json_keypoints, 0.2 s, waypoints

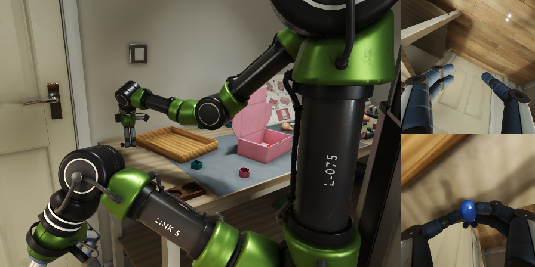R 730 -353 852, 1 -1 -100, -68 74 -1, 21, tips 0 -19 129, 12 19 130, -12 18 130. L 462 240 870, 34 -34 -88, 29 92 -24, 50, tips 0 34 145, 12 -34 146, -12 -33 147. Base. Camera 87 553 1277, 33 -89 -32, -93 -36 3
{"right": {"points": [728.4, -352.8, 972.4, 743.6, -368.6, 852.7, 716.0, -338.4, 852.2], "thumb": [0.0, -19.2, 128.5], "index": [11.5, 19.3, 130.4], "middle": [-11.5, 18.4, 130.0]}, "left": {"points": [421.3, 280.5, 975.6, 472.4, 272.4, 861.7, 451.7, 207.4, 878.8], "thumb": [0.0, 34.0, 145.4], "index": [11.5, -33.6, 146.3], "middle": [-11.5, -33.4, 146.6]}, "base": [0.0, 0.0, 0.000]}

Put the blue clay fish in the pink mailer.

{"right": {"points": [688.7, -336.1, 1002.5, 702.5, -348.8, 883.2, 685.9, -328.3, 882.0], "thumb": [0.0, -16.4, 126.9], "index": [11.5, 16.1, 129.2], "middle": [-11.5, 16.5, 129.3]}, "left": {"points": [421.0, 280.6, 975.8, 472.1, 272.7, 861.9, 451.4, 207.2, 879.1], "thumb": [0.0, 33.3, 145.5], "index": [11.5, -33.7, 146.3], "middle": [-11.5, -32.9, 146.7]}, "base": [0.0, 0.1, 0.000]}
